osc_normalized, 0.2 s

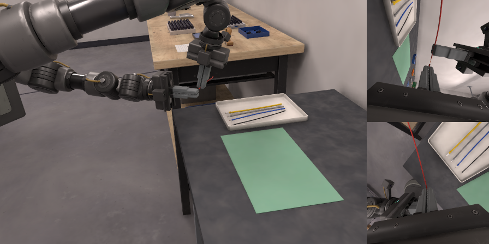R 577 -369 135, -7 25 -97, 25 -93 -26, 1. L 524 -377 124, 26 -97 0, 0 0 100, 1. Camera -179 -920 494, 68 57 -46, 61 -79 -8

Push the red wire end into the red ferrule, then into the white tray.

[0.000, 0.000, 0.000, 0.000, 0.000, 0.000, 1.00, 0.007, 0.009, -0.001, 0.000, 0.000, 0.000, 0.99]
